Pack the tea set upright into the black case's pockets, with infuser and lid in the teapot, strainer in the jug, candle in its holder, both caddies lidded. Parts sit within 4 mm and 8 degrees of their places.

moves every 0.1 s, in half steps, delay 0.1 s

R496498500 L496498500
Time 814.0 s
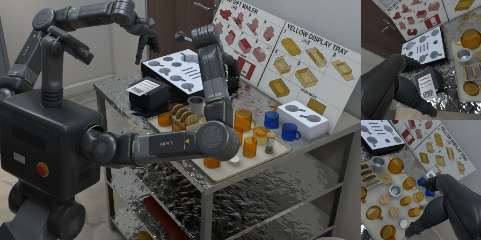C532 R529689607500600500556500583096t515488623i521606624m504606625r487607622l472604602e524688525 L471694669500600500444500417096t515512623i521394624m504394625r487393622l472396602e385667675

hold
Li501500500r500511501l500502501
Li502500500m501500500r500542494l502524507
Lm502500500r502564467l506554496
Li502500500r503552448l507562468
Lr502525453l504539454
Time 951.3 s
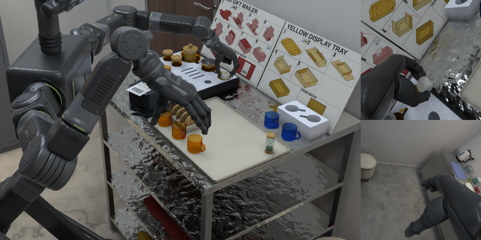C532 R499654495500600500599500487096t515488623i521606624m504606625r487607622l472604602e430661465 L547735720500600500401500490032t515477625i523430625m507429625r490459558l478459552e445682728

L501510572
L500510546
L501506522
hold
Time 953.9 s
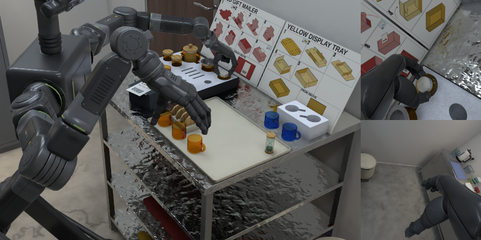C532 R499654495500600500599500487096t515488623i521606624m504606625r487607622l472604602e430661465 L547741731500600501401500490037t515479625i524428625m507428625r490459558l478459552e445683728

L500488496i500492500m500493500r500500502
L502472488t500504500i500495500r500499504l501503503e504490500
L505460474i500499500m500499500r500500504l501502505e502484500
L512460442500502500500i500501500r500500504e514494495
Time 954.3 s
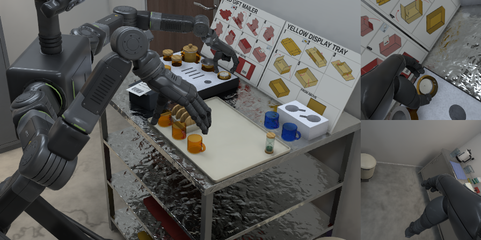C532 R499654495500600499599500487096t515488623i521606624m504606625r487607622l472604602e430661465 L547736729500600501401500490048t515484625i524421625m507421625r490459561l479461555e445681728

L520468413500504500500e526504489
L522478395500504500500r500500502l500500502e533504485
L525484391500504500500r500500502e537504482
L525492389500506500500
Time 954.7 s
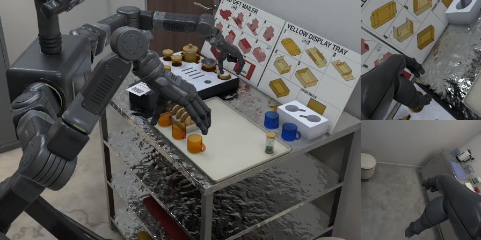C532 R499654495500600500599500487096t515488623i521606624m504606625r487607622l472604602e430661465 L552731712500600501400500492048t515485625i524422625m507422625r490459564l479461558e449682726

L525496389r500501501
L525498389500504500500r500501501
L525496391500506500500
L523498389
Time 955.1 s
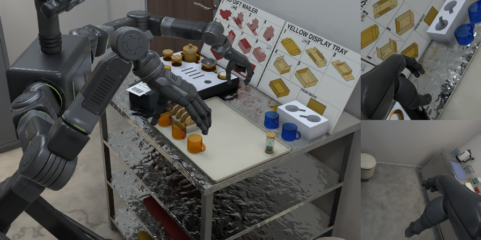C532 R499654495500600500599500487096t515488623i521606624m504606625r487607622l472604602e430661465 L558731686500600501400500496048t515485625i524422625m507422625r490460566l479461559e463685718

L523498389500504500500e558504452
L523498391500504500500e554504450
L525496391500506500500e554504444
L523498391e555506438
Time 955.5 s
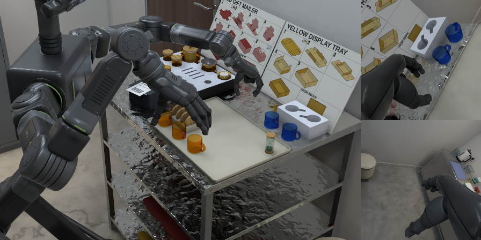C532 R499654495500600500599500487096t515488623i521606624m504606625r487607622l472604602e430661465 L564731662499600501400499499048t515485625i524422625m507422625r490460566l479461559e475686708

L523498391498504498500e553504434
L522498393498504498500
L523498391500506498500
L522500393500504500500
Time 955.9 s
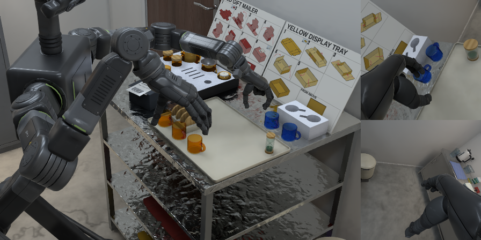C532 R499654495500600500599500487096t515488623i521606624m504606625r487607622l472604602e430661465 L569731642500600500400500502048t515485625i524422625m507422625r490460566l479461559e483686697

L522500393500504500500
L522502395500504500500e536496409
L520506397500506498500
L517508419
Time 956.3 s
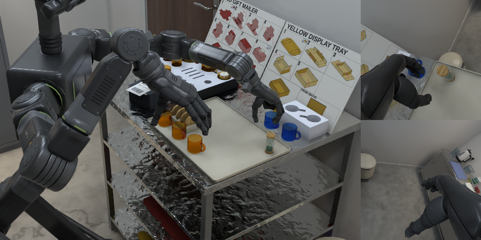C532 R499654494500600500599500487096t515488623i521606624m504606625r487607622l472604602e430661465 L575732616499600501400499506048t515485625i524422625m507422625r490460566l479461559e494687674

L510512446
L505508476
hold
L498498504
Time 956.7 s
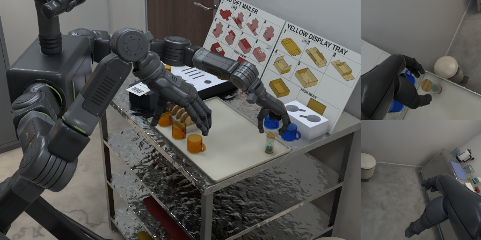C532 R499654494500600500599500487096t515488623i521606624m504606625r487607622l472604602e430661465 L577734609500600501400500506048t515485625i524422625m507422625r490460566l479461559e496688666

hold
L498500502t500497500i500503500m500503500
L500510502t500494500i500505500m500505500
L500520502i500505500m500505500
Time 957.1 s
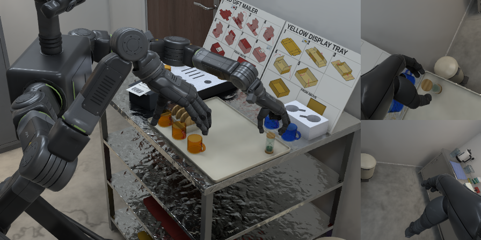C532 R499654494500600500599500487096t515488623i521606624m504606625r487607622l472604602e430661465 L577735609500600500400500506043t515483625i524424625m507424625r490460566l479461559e496688666

L498520504t500495500i500505500m500505500
L498512504t500495500i500505500m500505500
Lt500495500i500505500m500505500
L498500502t500495500i500505500m500505500
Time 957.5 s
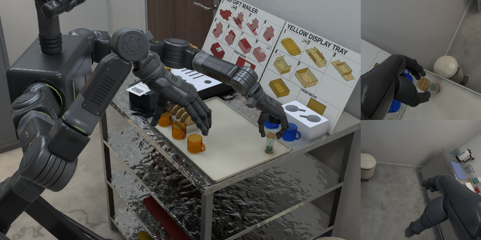C532 R499654494500600500599500487096t515488623i521606624m504606625r487607622l472604602e430661465 L577738609500600501400500506032t515477625i524430625m507430625r490460566l479461559e495690666

Lt500495500i500505500m500505500
Lt500494500i500505500m500505500
Lt500499500i500501500m500503500
Lt500494498i500502499m500502499
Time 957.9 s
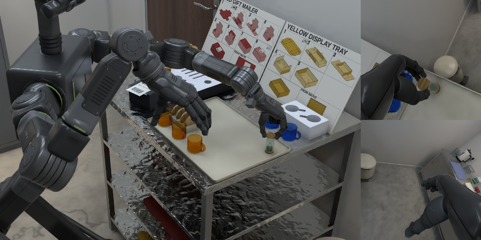C532 R499654494500600500599500487096t515488623i521606624m504606625r487607622l472604602e430661465 L577738609500600501400500507025t515474625i524434626m507434626r490460566l479461559e495690666

Lt501490497i499504499m500504498r500500497l500499498
Lt501489497l501500497
Li499505499m499505498r500500497l501499497
L498494502r500500497l501499497
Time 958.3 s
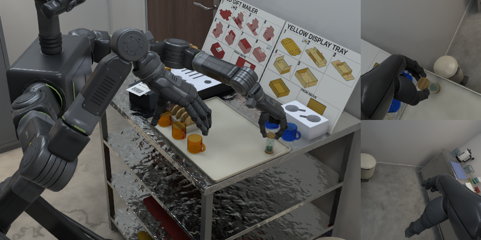C532 R499654494500600500599500487096t515488623i521606624m504606625r487607622l472604602e430661465 L577738609500600501400500507023t515473624i524434626m507434626r490460563l479461556e495690666

L496476506498502500500r500500497
L493456516r500500497l500500498
L482442543500504500500r500500497l500500498
L469442571500506500500e483472579
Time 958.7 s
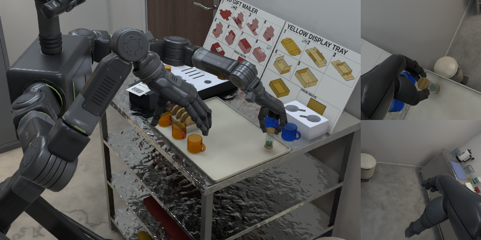C532 R499654494500600500599500487096t515488623i521606624m504606625r487607622l472604602e430661465 L575731612500600500400500508023t515473624i524434626m506435625r490460560l479460554e495687671

L462454593500508500500r500499497l500499498
L458470604500508502500
L456484606500510502500
L456490606500510502500t500491498r499499499l500499499
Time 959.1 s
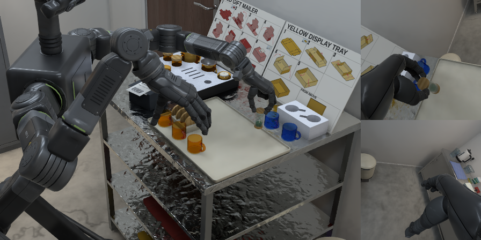C532 R499654495500600500599500487096t515488623i521606624m504606625r487607622l472604602e430661465 L568724630500600500401500513023t515473624i524434626m506435625r491459557l479459552e489684687

L456496604500510502500
L456498606500510500500e436496583
L456498604500510500500r500498499e433492577
L456498606500508502500e427490573
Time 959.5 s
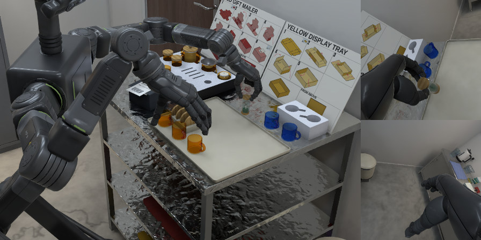C532 R499654495500600500599500487096t515488623i521606624m504606625r487607622l472604602e430661465 L559724652501600500402501521023t515473624i524434626m506435625r490458557l478458551e477684706

L458498604500508502500
L458498604500510500500
L456498604500510500500
L456498604500510500500
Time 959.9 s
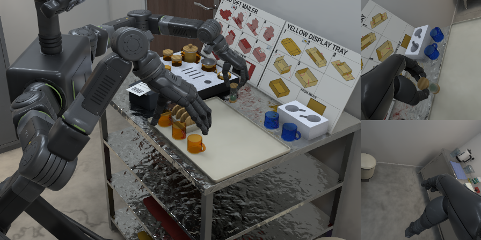C532 R499654495500600500599500487096t515488623i521606624m504606625r487607622l472604602e430661465 L549724674500600500404500527023t515473624i524434626m506435625r490457556l478458551e461683720

L456498602500508502500
L458498600500508502500
L458500600500510500500
L458500598500510500500
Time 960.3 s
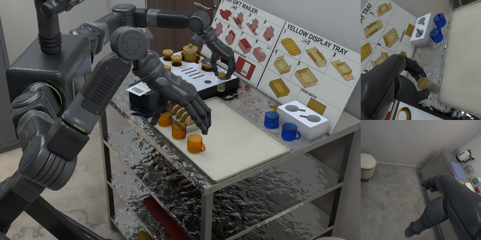C532 R499654495500600500599500487096t515488623i521606624m504606625r487607622l472604602e430661465 L540724696500600500406500533023t515473624i524434626m506435625r490457556l478458551e445680728

L460502598500508500500
L462504591500508500500
L469510573500506502500
L478512551500504502500
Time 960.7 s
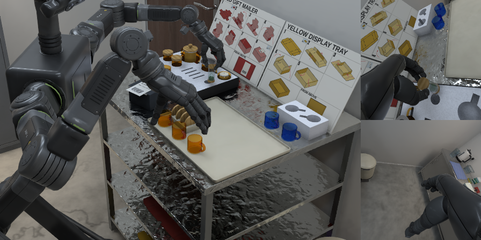C532 R499654495500600500599500487096t515488623i521606624m504606625r487607622l472604602e430661465 L530725717500600500408500540023t515473624i524434626m506435625r490457556l478458551e432676732

L489510526
hold
L500498498
hold
hold
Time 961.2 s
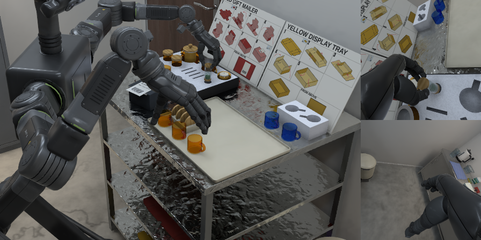C532 R499654495500600500599500487096t515488623i521606624m504606625r487607622l472604602e430661465 L529727721500600500408500540023t515473624i524434626m506435625r490457556l478458551e431676732

hold
L500498498
hold
L502498498
hold
L500498498
hold
L498502500498502498500
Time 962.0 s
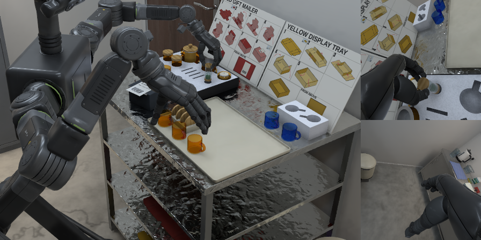C532 R499654495500600500599500487096t515488623i521606624m504606625r487607622l472604602e430661465 L529727720500600500408500540023t515473624i524434626m506435625r490457556l478458551e431676732

L496508500496500496500
L496516500
L498522498498500498500
L500526498
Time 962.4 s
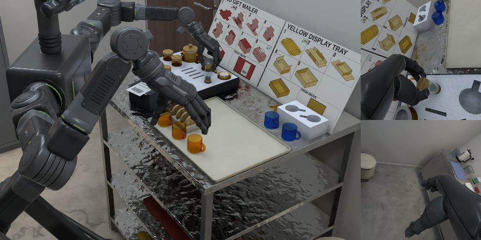C532 R499654495500600500599500487096t515488623i521606624m504606625r487607622l472604602e430661465 L529730720502600498409502540023t515473624i524434626m506435625r490457556l478458551e430676732

L500526498
L500524498
L500524498
L500518498
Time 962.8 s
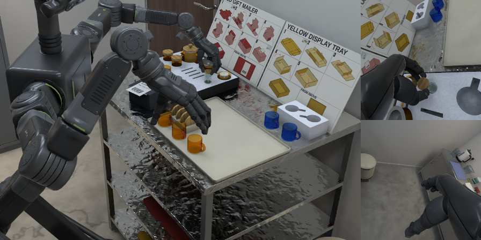C532 R499654495500600500599500487096t515488623i521606624m504606625r487607622l472604602e430661465 L529735720502600498409503541023t515473624i524434626m506435625r490457556l478458551e431677732

hold
hold
L498498500
hold
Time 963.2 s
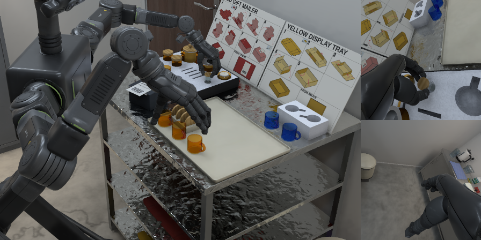C532 R499654495500600500599500487096t515488623i521606624m504606625r487607622l472604602e430661465 L529737720502600498409503541023t515473624i524434626m506435625r490457556l478458551e431677732

Lt500496499i500503499m500502499
L500500498t499500500i500501500m500501500
Lt500501500i500499500m500499500
Lt500501500i500498500m500498500
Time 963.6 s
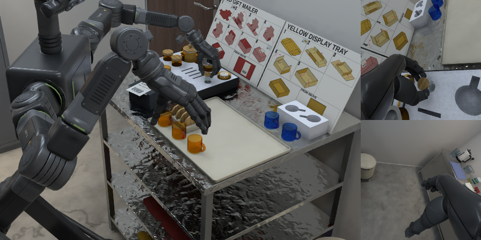C532 R499654495500600500599500487096t515488623i521606624m504606625r487607622l472604602e430661465 L529737720502600498409503541025t514474625i524434626m506434625r490457556l478458551e431677732

Lt501502500i500497500m500497500
Lt500503500i500497500m500497500
L500496500t500508500i500492500m500492500r500502504l500501503
L500490500t500512500i500488500m500487500r500501503
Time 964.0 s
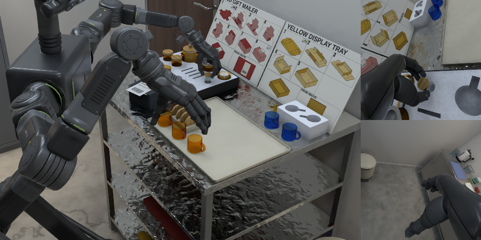C532 R499654495500600500599500487096t515488623i521606624m504606625r487607622l472604602e430661465 L529737720502600498409503541033t514478625i524429626m506430626r490457557l478459551e431677732

L498482492500502500500t500513500i500486500m500486500r500502507l501502506
L497474478502506500500
L492474452502516500500r500500504l500500503
L487482421500526500500r500500502l500500502
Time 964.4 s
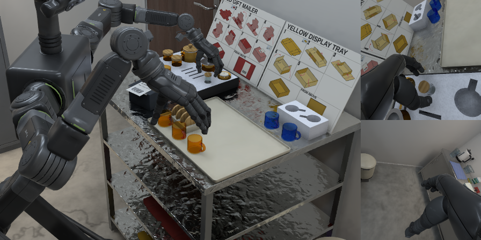C532 R499654495500600499599500487096t515488623i521606624m504606625r487607622l472604602e430661465 L528734717502600498410502544058t514490625i524416626m506416626r490459563l479461557e431676732

L484488399500532500500t501501500r500500502l500500502
L481492389500534502500
L481496389500534502500
L483498391500534500500r500501501
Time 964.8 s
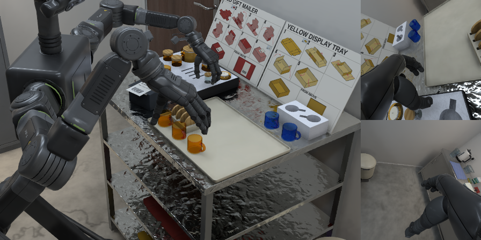C532 R499654495500600500599500487096t515488623i521606624m504606625r487607622l472604602e430661465 L525732693501600499425502566060t515491625i524416626m506416626r490459565l479461559e434678732

L482498393500534500500
L481498391500536500500e543512488
L481498391500536500500e547512484
L483498391500534500500e553512480
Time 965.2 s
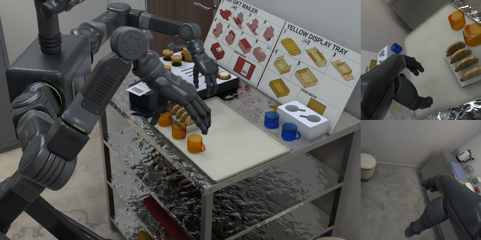C532 R499654495500600500599500487096t515488623i521606624m504606625r487607622l472604602e430661465 L521732671501600499444501583060t515491625i524416626m506416626r490460566l479461559e442680729

L481500391500534502500
L481498391500534502500
L483498391500536500500
L482498393500536500500
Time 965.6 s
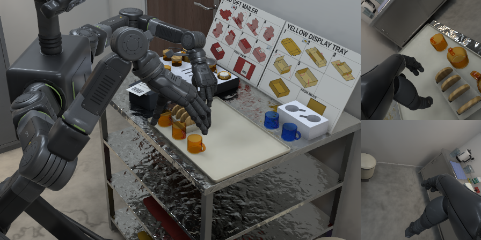C532 R499654495500600500599500487096t515488623i521606624m504606625r487607622l472604602e430661465 L518732650500600499463500593060t515491625i524416626m506416625r490460566l479461559e452683725

L481498391500534500500
L481498391500534500500
L480506395500534500500e569512439
L480514395500534500500
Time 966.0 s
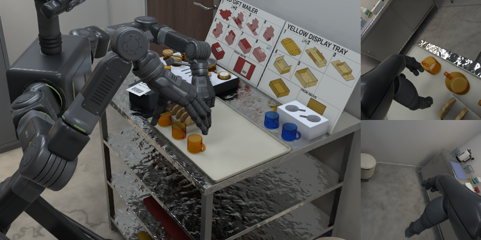C532 R499654495500600500599500487096t515488623i521606624m504606625r487607622l472604602e430661465 L514732624499600500492500600060t515491625i524416626m506416625r490460566l479461559e471688711

L484526415500526498500
L488536447500516500500
L495530478498508500500
L498514496
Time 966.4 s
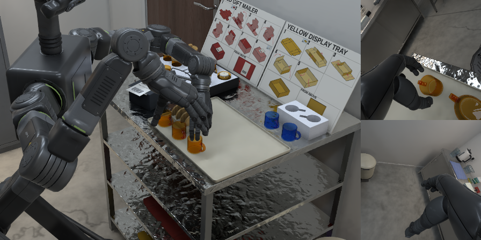C532 R499654494500600500599500487096t515488623i521606624m504606625r487607622l472604602e430661465 L512738612499600501505499600060t515491625i524416626m506416626r490460566l479461559e478691703

L498502502
hold
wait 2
L498498502
L498498504
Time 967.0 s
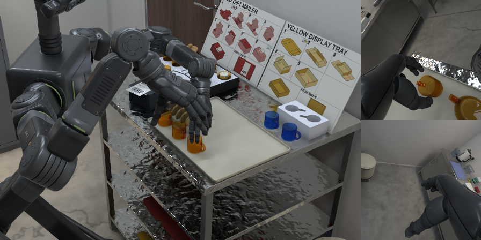C532 R499654494500600500599500487096t515488623i521606624m504606625r487607622l472604602e430661465 L512739611500600500506500600060t515491625i524416626m506416626r490460566l479461559e478693702

hold
L498498504
hold
hold
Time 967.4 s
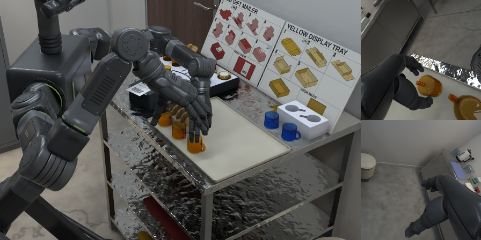C532 R499654495500600500599500487096t515488623i521606624m504606625r487607622l472604602e430661465 L512739612500600500506500600060t515491625i524416626m506416626r490460566l479461559e478692703

L498514500t500498500i500502500m500503500
L498530498t500496500i500504500m500505500
L498528500t500496500i500504500
L500514500t500496500i500505500m500505500
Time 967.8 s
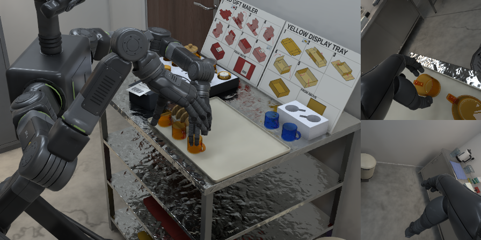C532 R499654495500600500599500487096t515488623i521606624m504606625r487607622l472604602e430661465 L512743611500600500506500600055t515489625i524418626m506419626r490460566l479461559e478694702

Lt500496500i500505500m501505500
Lt500496500i500505500m501505500
Lt500496500i500506500m500502500
Lt500501500i500506500m500500499
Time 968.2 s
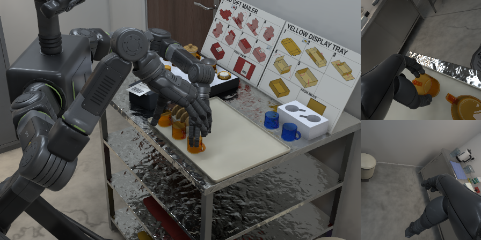C532 R499654494500600500599500487096t515488623i521606624m504606625r487607622l472604602e430661465 L512745611500600500506500600047t515486625i524423626m507423626r490460566l479461559e478695702

Lt500497499i500501499m500502499
L498494504t500492499i499502499m500505499r500500499l500500499
L498478504t501486498i499503499m500506499r500500497l500500497
L498456510500502500500i499505500l501500497
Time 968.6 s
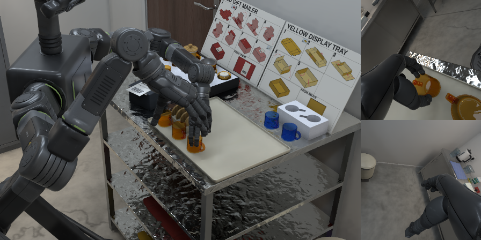C532 R499654495500600500599500487096t515488623i521606624m504606625r487607622l472604602e430661465 L512743612500600500506500600046t515485624i524425625m506424625r490460565l478460558e478694702

L499434530500506500500i500506500m500507499r500500497
L498422554500508500500r500500497l501499498e483460531
L497432578500512500500i500506499l500500498
L496448596500516500500t500488499r500500497l500500498
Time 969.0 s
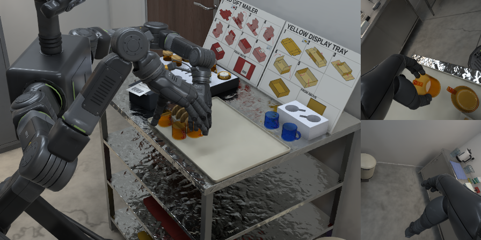C532 R499654494500600500599500487096t515488623i521606624m504606625r487607622l472604602e430661465 L512730619500600500510500599045t516485624i524425626m507424626r490460562l479460555e476689706

L496468606500516500500i499506499m499507498r500500497l500500498
L495480610500516500500
L495492610502518502500i499505499r500499498l500499498
L497496610502518502500
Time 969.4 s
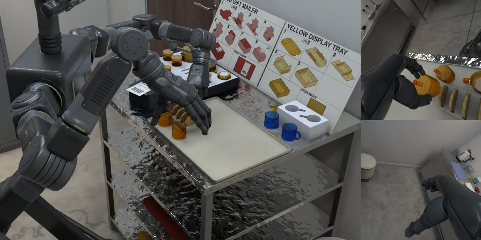C532 R499654495500600500599500487096t515488623i521606624m504606625r487607622l472604602e430661465 L511724644501600500524500597045t515485625i524425626m506425625r490460558l479460553e463685718

L497498610500518502500e459486530
L495500610500518500500r499499499l500499499
L495498610502518500500
L495500610502518500500
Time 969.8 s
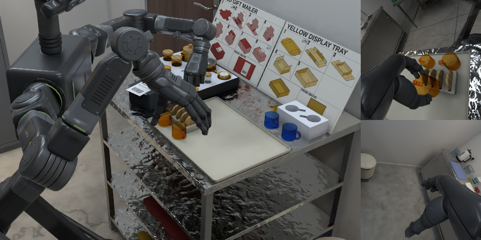C532 R499654495500600500599500487096t515488623i521606624m504606625r487607622l472604602e430661465 L510724667500600500536500593045t515485625i524425625m506425625r490459557l478458551e455683723

L497500610502518500500r500499499
L497502610502516502500
L498504606502516502500
L498510602502516500500
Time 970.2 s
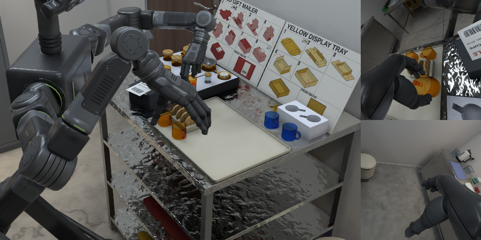C532 R499654495500600500599500487096t515488623i521606624m504606625r487607622l472604602e430661465 L509724688500600500546500589045t515485625i524425625m506425625r490458556l478458551e451682725

L498518598502516500500
L498524592502516500500
L497532566502512500500e504500498
L498536538
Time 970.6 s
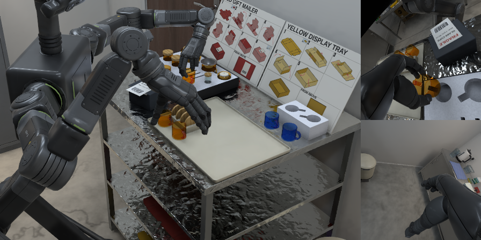C532 R499654495500600500599500487096t515488623i521606624m504606625r487607622l472604602e430661465 L508729708500600499556501583045t515485625i524425625m506425625r490458556l478458551e450682726

L499522516502502500500
L500508504
hold
hold
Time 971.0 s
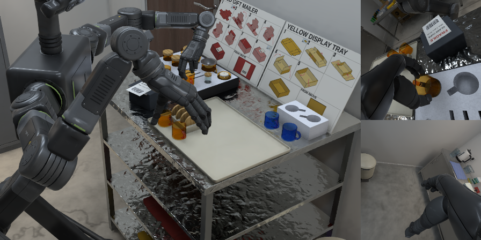C532 R499654495500600500599500487096t515488623i521606624m504606625r487607622l472604602e430661465 L508733711500600500557500582045t515485625i524425625m506425625r490458556l478458551e450683726

hold
hold
L500496498
L500496496
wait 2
